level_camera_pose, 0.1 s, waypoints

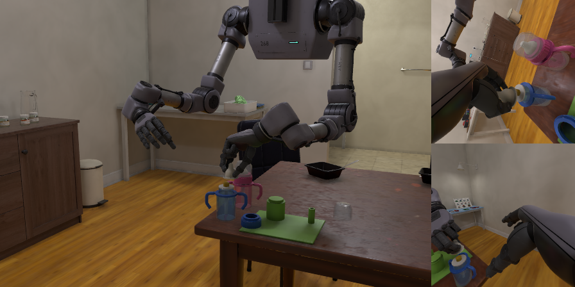R -140 242 1240, 66 68 -33, -8 -37 -92, 96, tips 15 -12 123, 26 105 124, 5 106 125, -16 106 122, -40 102 103. L 48 321 1201, -44 87 -23, 61 10 -78, 25, tips 15 -27 124, 22 -69 126, 5 -65 124, -12 -42 57, -28 -40 52. Base. Camera 475, 0 19 98, 100 0 0
R465561560566568467492463408096t500500500i500500500m500500500r500500500l500500500 L512580550456587477561510422025t500500500i500500500m500500500r500500500l500500500 B500500500

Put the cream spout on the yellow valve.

L509582553457587477561510422010t501495499i500505499m500501500r500501501
